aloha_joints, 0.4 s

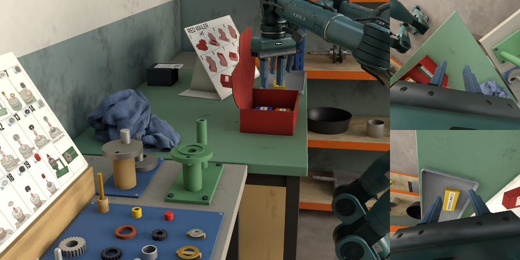R joints 106 55 -102 114 -92 93 -61, 434 -267 96, 10 -18 -98, 87 49 0, 59. L joints 118 65 -98 105 106 -104 -10, 414 325 199, 0 -1 -100, 78 62 -1, 37. Torso joints 288. Base. Camera 310 1572 523, 23 -91 -34, -97 -24 -3
[2.056, 1.134, -1.706, 1.826, 1.856, -1.812, -0.183, 0.34, 1.847, 0.965, -1.784, 1.998, -1.607, 1.620, -1.069, 0.54, 0.288, 0.000, 0.000, 0.000]

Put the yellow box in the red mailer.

[2.058, 1.134, -1.704, 1.823, 1.858, -1.815, -0.184, 0.34, 1.836, 1.088, -1.824, 1.864, -1.631, 1.647, -0.900, 0.54, 0.286, 0.000, 0.000, 0.000]
